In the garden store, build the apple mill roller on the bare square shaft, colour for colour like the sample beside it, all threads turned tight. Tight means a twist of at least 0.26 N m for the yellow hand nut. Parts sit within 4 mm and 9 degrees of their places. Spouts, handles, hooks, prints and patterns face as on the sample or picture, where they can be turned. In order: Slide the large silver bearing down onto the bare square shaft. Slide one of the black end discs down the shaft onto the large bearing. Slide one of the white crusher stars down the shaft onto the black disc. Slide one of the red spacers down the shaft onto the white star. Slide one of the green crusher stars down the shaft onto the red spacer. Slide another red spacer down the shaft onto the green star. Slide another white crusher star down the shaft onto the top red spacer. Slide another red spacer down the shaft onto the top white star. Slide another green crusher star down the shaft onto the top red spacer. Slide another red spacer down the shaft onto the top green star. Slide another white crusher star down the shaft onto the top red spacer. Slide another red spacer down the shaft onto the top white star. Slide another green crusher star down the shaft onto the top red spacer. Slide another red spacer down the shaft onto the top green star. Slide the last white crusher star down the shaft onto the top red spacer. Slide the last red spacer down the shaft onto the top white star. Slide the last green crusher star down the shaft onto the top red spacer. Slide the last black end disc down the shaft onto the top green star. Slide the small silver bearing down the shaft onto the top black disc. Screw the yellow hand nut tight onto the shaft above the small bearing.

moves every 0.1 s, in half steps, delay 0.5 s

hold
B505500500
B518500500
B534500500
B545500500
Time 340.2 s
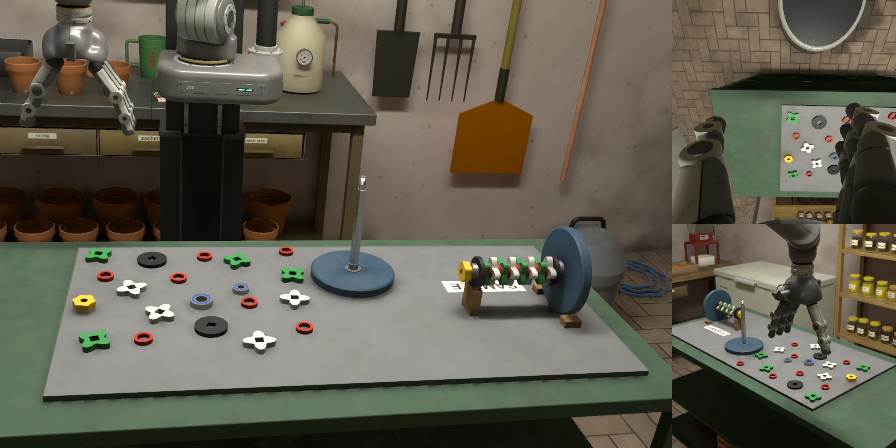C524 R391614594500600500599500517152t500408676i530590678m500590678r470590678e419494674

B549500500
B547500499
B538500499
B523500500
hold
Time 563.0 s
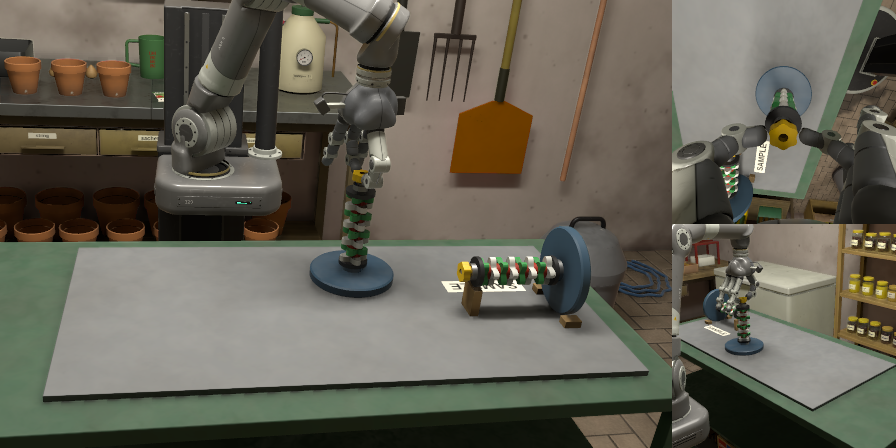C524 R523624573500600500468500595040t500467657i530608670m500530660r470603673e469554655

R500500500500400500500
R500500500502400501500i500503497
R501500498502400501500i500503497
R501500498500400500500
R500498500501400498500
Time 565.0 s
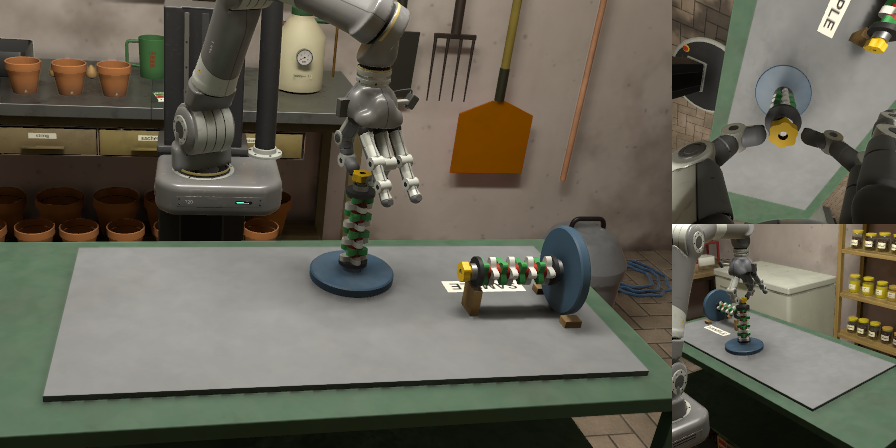C524 R524624573500600500559500419042t500466658i530622659m500531660r470625657e460554648

R502500501500402500500t500504500i500502498m500498500
R498500499500400500500t500506500m500495500
R498500499500402500500
R499500502500432500500t500504500i500503497m500495500
R499500502500472500500t500503500m500495500
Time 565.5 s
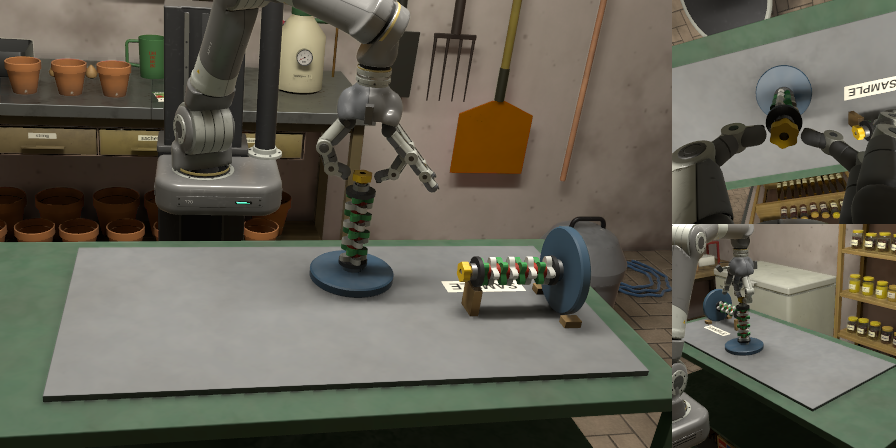C524 R524624573500600500600500503042t500466658i530622659m500531660r470625657e458554647

R500498500t500499500m500495500
Rt500499499m500498499
Rt500502498i500501499m500495497r500495504
R500500500500532500500t500505497i500497502m500492496r500493506
R501500498500572500500i500494505m500492496r500493506
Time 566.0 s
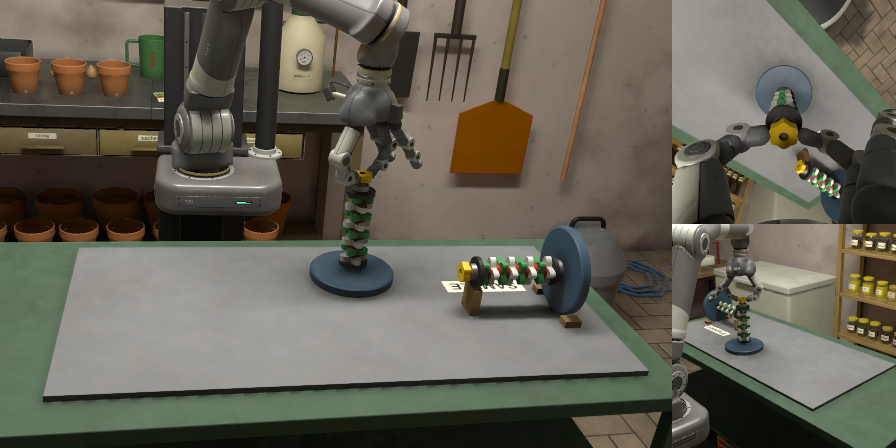C524 R524624573500600500561500579031t500472658i530621660m500526660r470625657e456554646

R501498498500592500500t500506498i500494505m500490496r500492506
R499498498500596500500i500496503r500492506
R499498498500598500500t500506498i500496503r500492506
R499498498500598500500r500492505
R499500498500598500500i500497502r500492505
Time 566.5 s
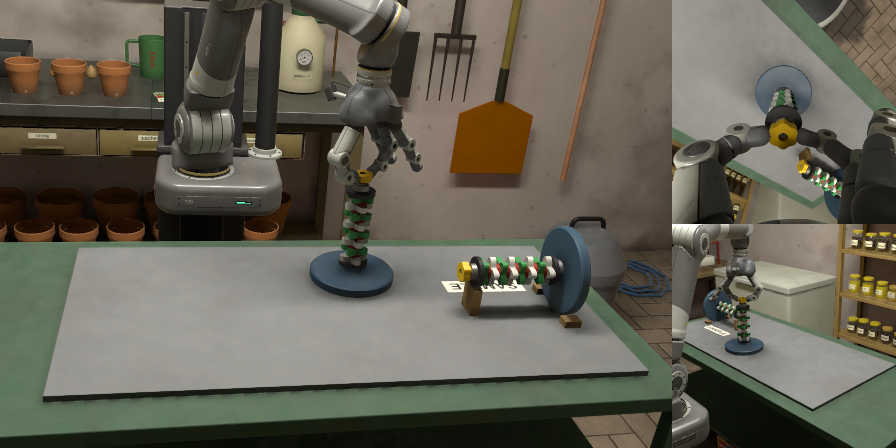C524 R524624573500600500574500567028t500472657i530616665m500524660r470620661e457554646

R499500498500598500500r500492505
R498498499500596500500r500492505
R498498499500596500500
R499500498500598500500
R498500499500598500500
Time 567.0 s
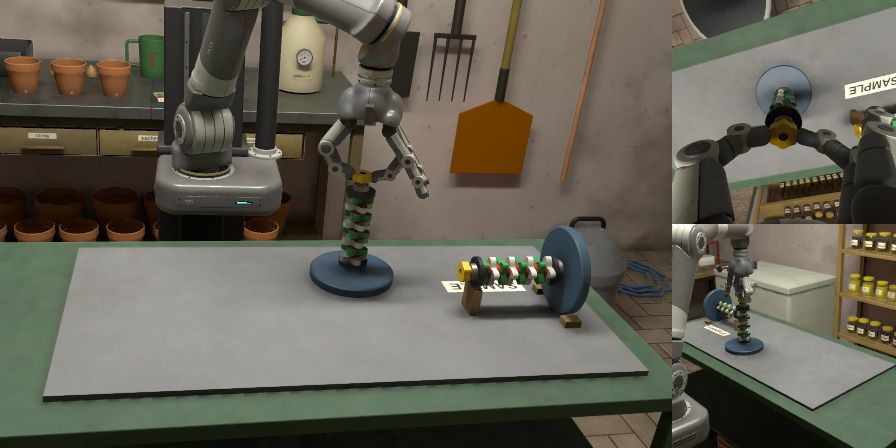C524 R524624573500600500598500480028t500473658i530610669m500524660r470608670e459554647

R498498499499598498500
R498498499498596499500
R498500499500596500500
R498500499500598500500
R498498501500598500500
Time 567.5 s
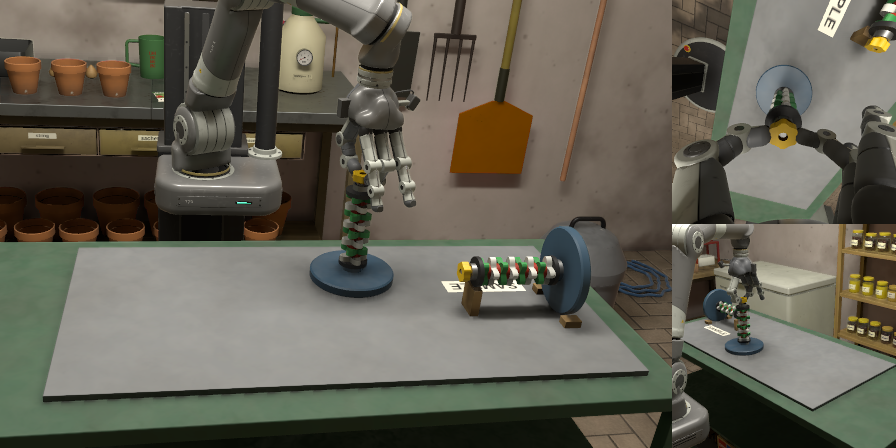C524 R524624573499600500541501409027t500472658i530608670m500523660r470599675e461554649

R498500499500598500500
R498500499500596500500
R498498501500596500500
R498500501498598499500
R498500501498598499500
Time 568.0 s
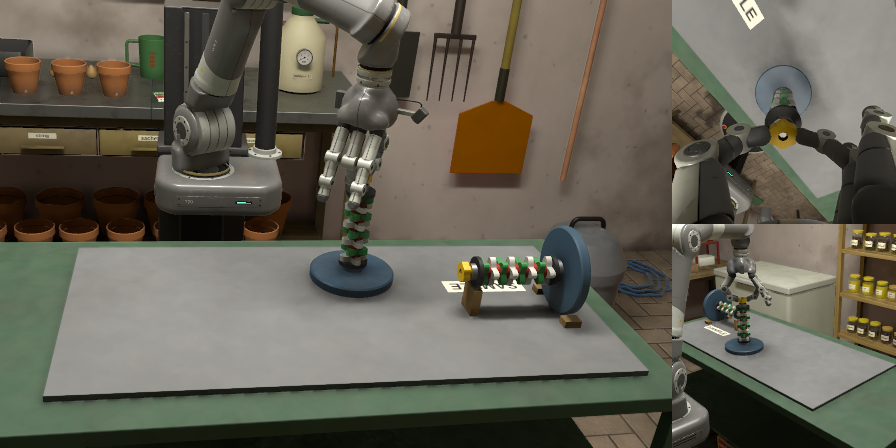C524 R523624573499600500442500418027t500472658i530608670m500523660r470599675e463554651

R499498502500596500500
R500500500500596500500
R499500502500598500500
R499498502500598500500
R500500500500596500500
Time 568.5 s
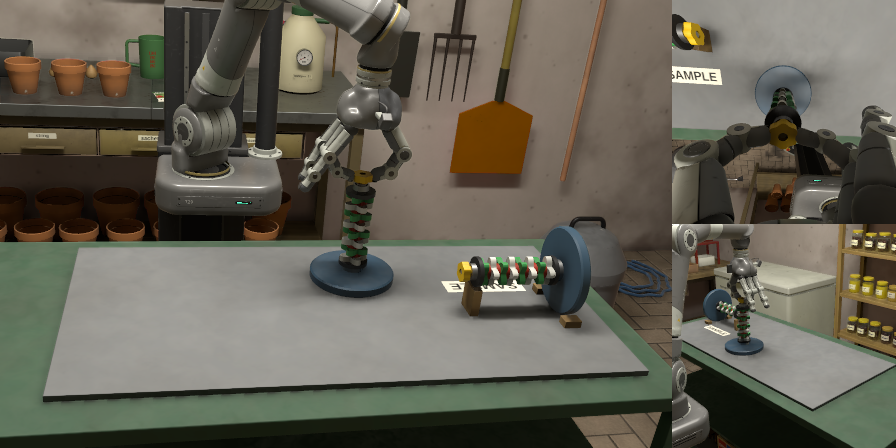C524 R523624573500600500401500489027t500472658i530608670m500523660r470599675e465554652

R500500500500582500500t500503499m500495498
R500498500500552500500t500501500m500499500
R500498500500528500500t500498500m500501500e508500509
R500500500500520500500t500497500m500502500
R500500500500520500500t500496500m500503500
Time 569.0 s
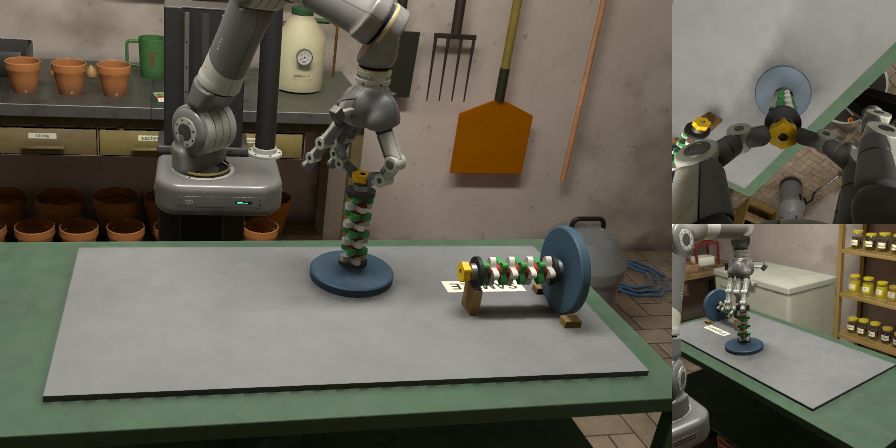C524 R523624573500600500433500574027t500472658i530608670m500523660r470599675e467554654

R498500499500520500500t500494500i500504497m500506500r500506497
R500500500500520500500t500497500i500509493m500506500r500514491
R502500501500520500500i500513490r500514491
R500502500500520500500i500511491m500501500r500512491e508504507
R498502499500520500500i500508493r500513490e526508518
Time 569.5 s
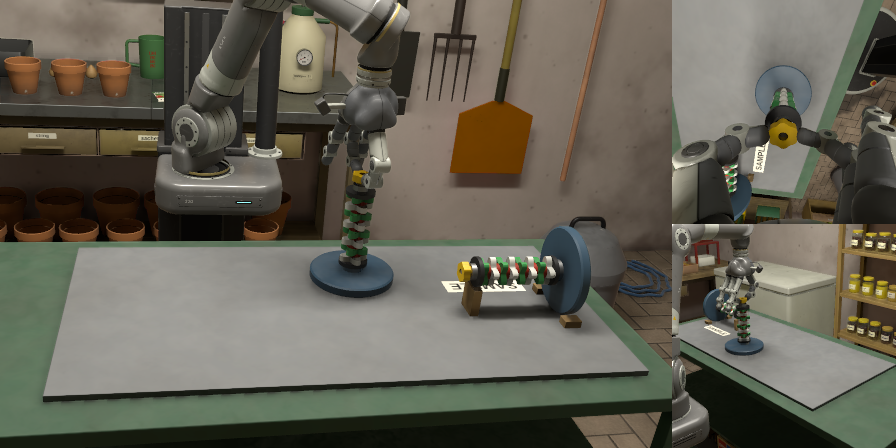C524 R523624573500600500470500596033t500470658i530608670m500526660r470599675e470554656

R499500502500516500500r500511491e530508519
R501498502i500503497
hold
hold
R500500500500492500500r500501499
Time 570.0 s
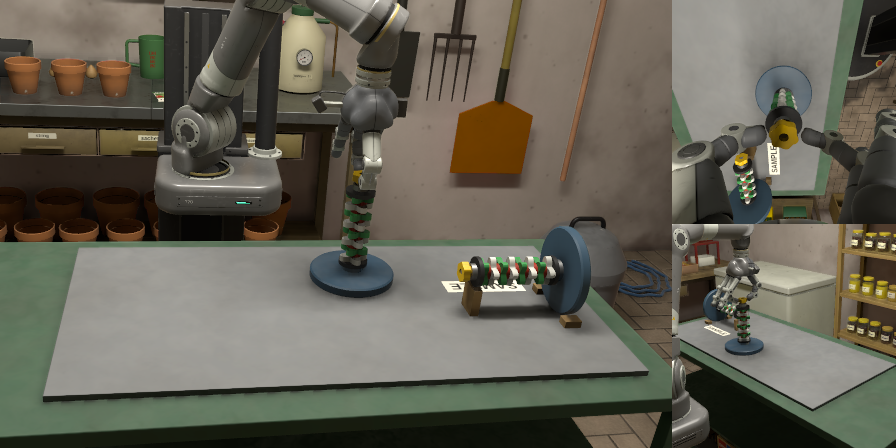C524 R523625573500600500488500599042t500466658i530620661m500532660r470614665e471555656

R500500500500456500500
R498498499500416500500
R498498499500400500500
R500500500500398500500
R501500498500400500500
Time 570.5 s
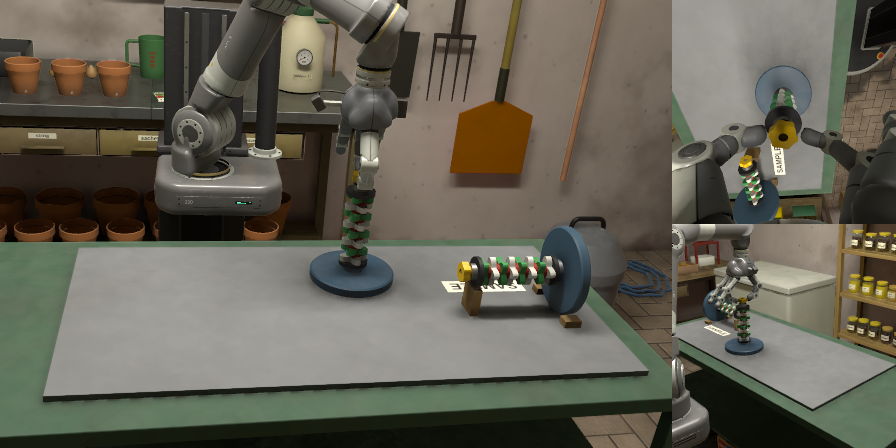C524 R523625573500600500492500600041t500466658i530624657m500531660r470624657e474556659

R501500498500402500500
R498500499500402500500
R498500499500402500500
R498500499500402500500
R500500500501404498500
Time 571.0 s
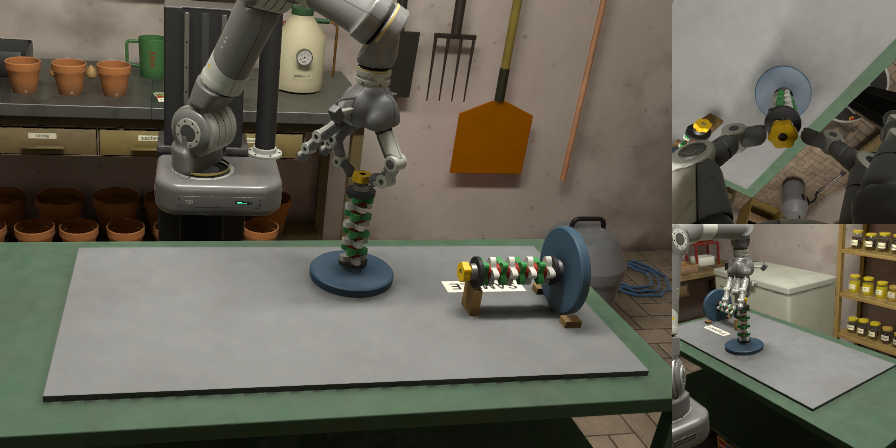C524 R523624573500600500422500562041t500466658i530624657m500531660r470625657e471555657

R500498500501404498500
R501498498500402500500
R501500498500402500500
R502500501500402500500
R500498500500404500500
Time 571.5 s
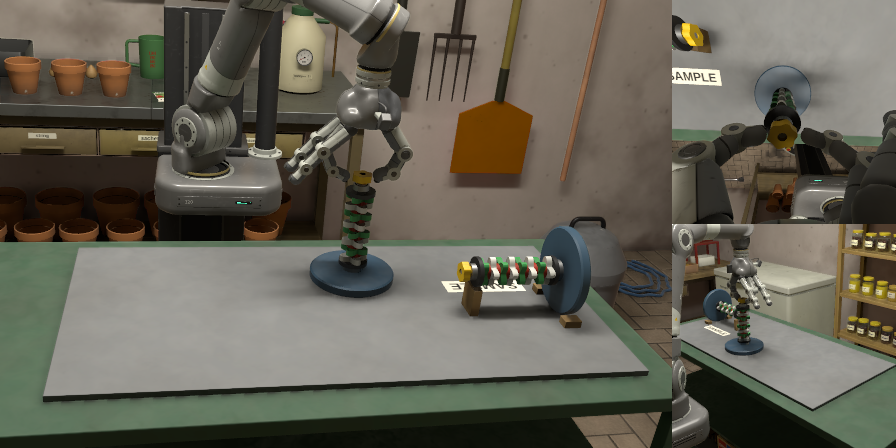C524 R523625573500600500407500463041t500466658i530624657m500531660r470625657e467554654

R500500500500404500500
R500502500500402500500
R500500500500402500500
R500498500500402500500
R500500500500402500500
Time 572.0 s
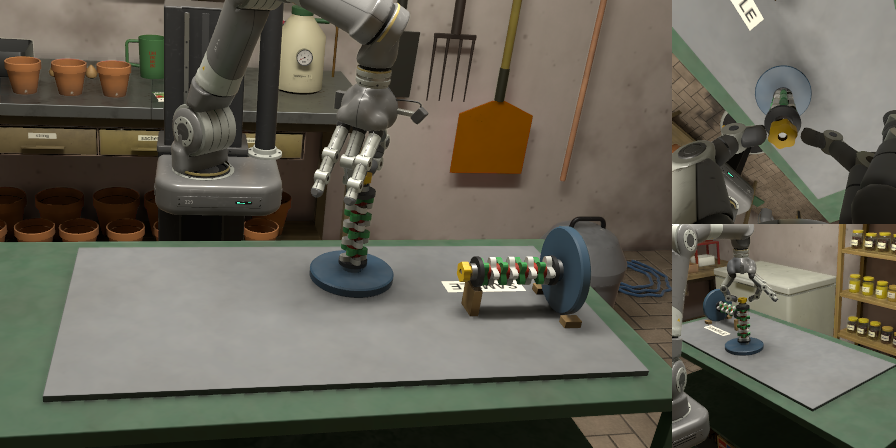C524 R523624573500600500467500406041t500466658i530624657m500531660r470625657e465554652

R499500502500404500500
R499500502499404502500
R500500500499404502500
R502500501502404501500e499500498
R500500500502402501500
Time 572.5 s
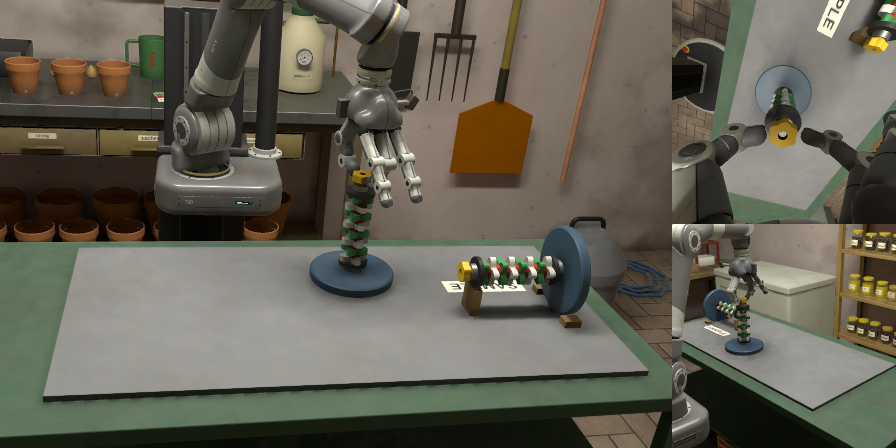C524 R524624573500600500558500419041t500466658i530624657m500531660r470625657e462554650

R499500502500402500500
R498500501500404500500t500504500m500496500
R500498500500404500500t500506500m500495500
R500500500500406500500m500495500
R500500500500436500500t500504500m500495500
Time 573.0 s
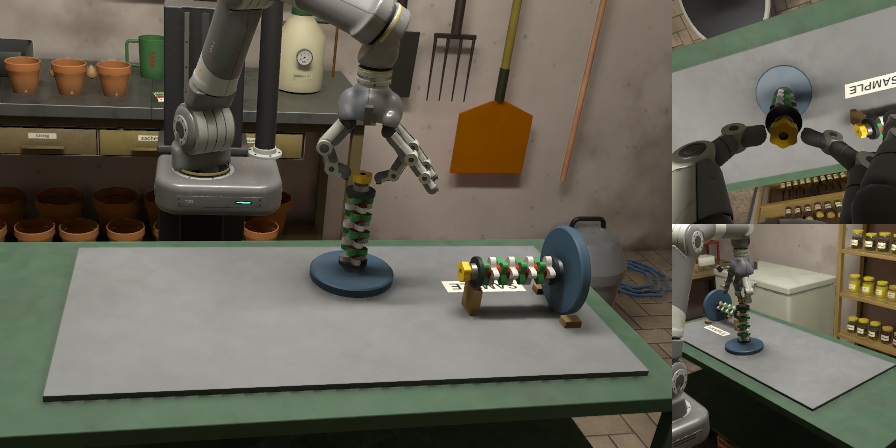C524 R524624573500600500600500499041t500466658i530624657m500531660r470625657e461554649

R500500500500476500500t500498500m500495500
R500500500t500498500m500499499
Rt500501499i500498502m500496498r500497502
Rt500504498i500495504m500492496r500493506
Rt500505498i500493506m500490496r500492506
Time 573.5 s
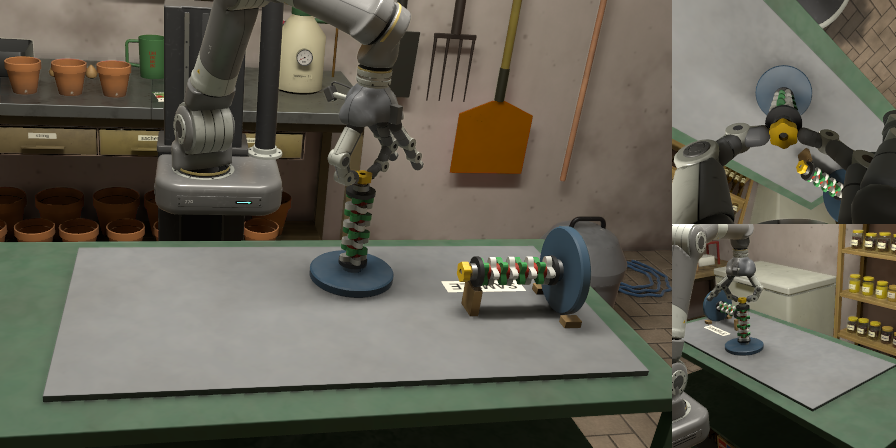C524 R524624573500600500563500578032t500471658i530624657m500526660r470625657e459554648

R498500499500516500500i500492506m500491496r500492506
R498498499500554500500t500506498i500492506m500490496r500492506
R499498498500586500500i500492506r500492505
R499500498500598500500i500492505r500492505
R498500499500600500500i500492505r500492505
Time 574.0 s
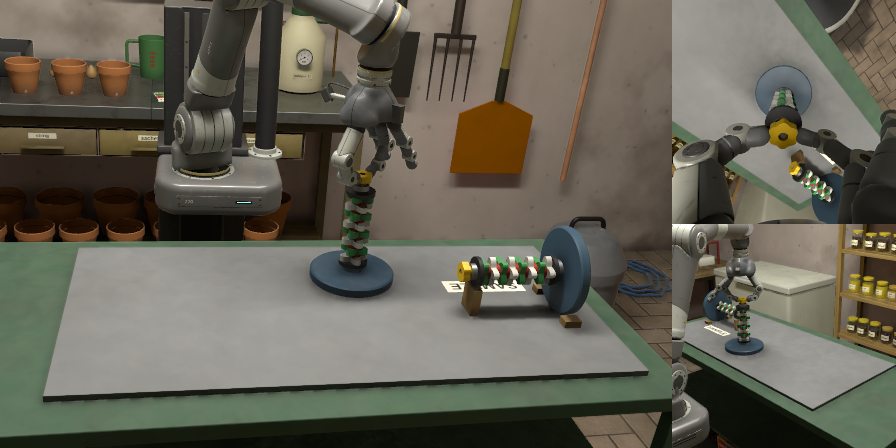C524 R524625573500600500559500581028t500472657i530620660m500523660r470619662e458554647

R498498499500600500500i500492505r500493504
R498498499500598500500i500492505r500493504
R498500499500598500500i500492504r500493504
R498500499498598499500i500492504r500494503
R498500499498598499500i500494503r500494503
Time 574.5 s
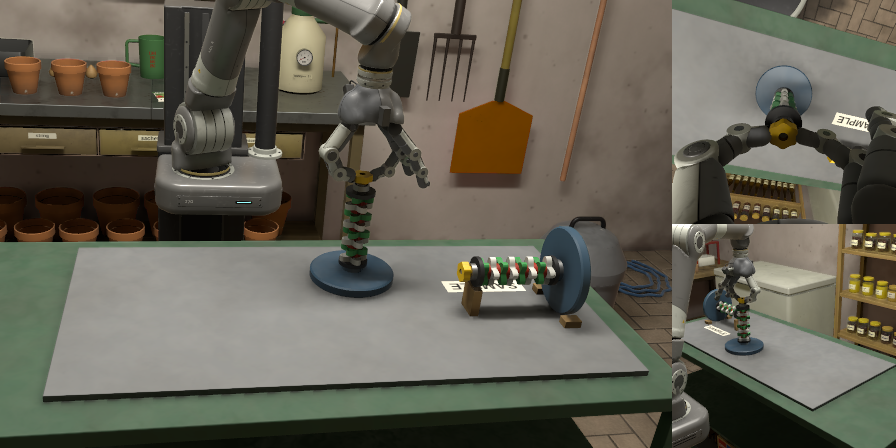C524 R524625573500600500596500528028t500472657i530609668m500523660r470608669e460554648

R498500499500598500500
R498500499501598498500
R498498499501598498500
R498498499500598500500e514502510
R498500499500598500500
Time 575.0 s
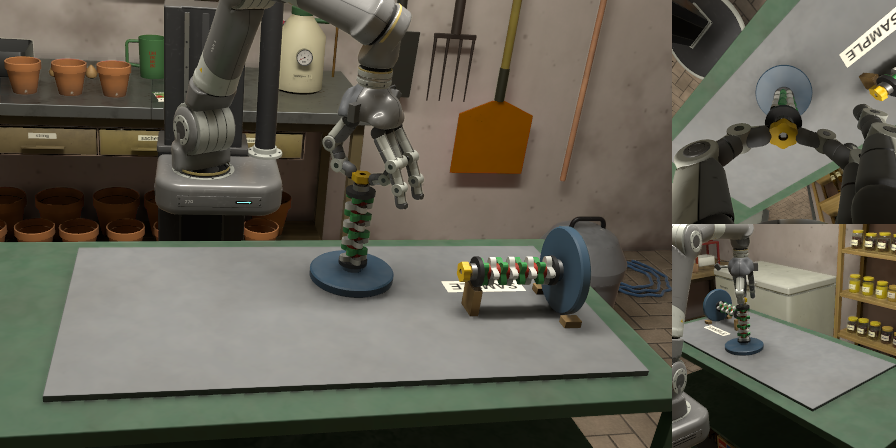C524 R524625573499600500578500437028t500472657i530597675m500523660r470598675e462554650

R498500499500598500500
R498500499500598500500
R498500501500598500500
R498500501500598500500
R500500500500598500500
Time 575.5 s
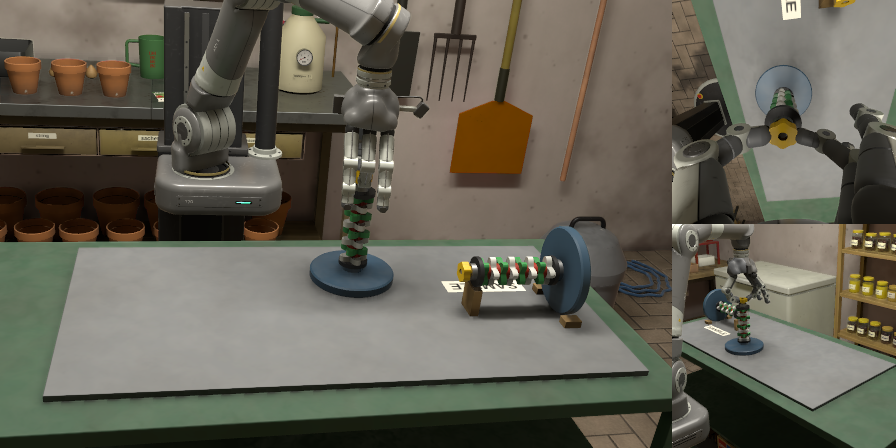C524 R524625573500600500485500401027t500472657i530595676m500523660r470595676e465554652

R500500500500598500500
R499500502500598500500
R499500502500598500500
R500500500500598500500
R500500500500598500500
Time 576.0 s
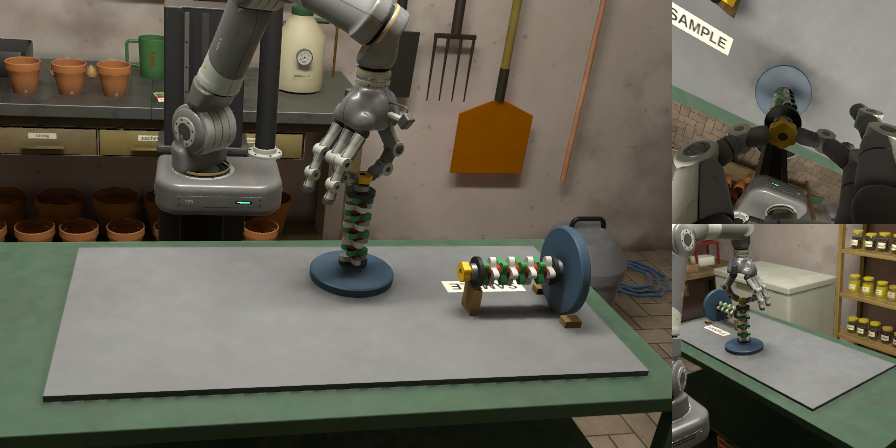C524 R523625573500600500415500447027t500472657i530595676m500523660r470595676e467554654

R500500500499598502500
R500500500499598502500t500504499m500492497
R500500500500600500500t500502500m500497499
R500498500500600500500t500499500m500501500e519504514
R500500500500566500500t500498500m500502500
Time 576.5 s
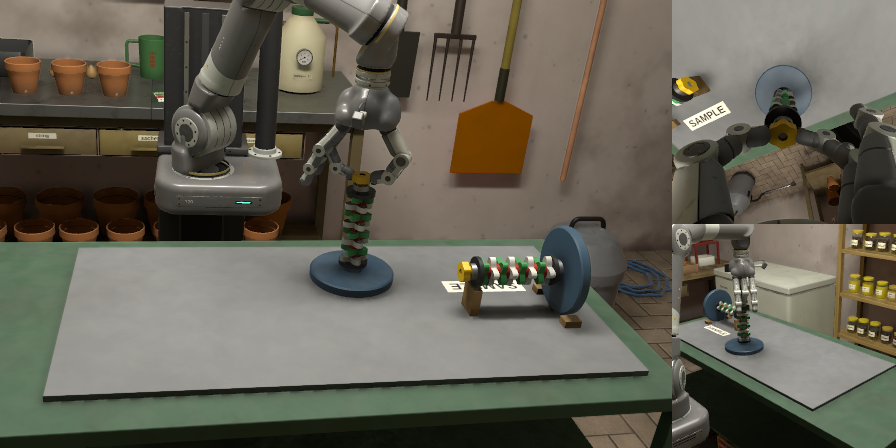C524 R523625573500600500412500547027t500472657i530595676m500523660r470595676e470554656

R500500500500524500500t500497500m500503500
Rt500495500m500503499
Rt500494500i500514493m500506500r500513493
Rt500497500i500517491m500505500r500520489
Rt500499500i500520487r500520488
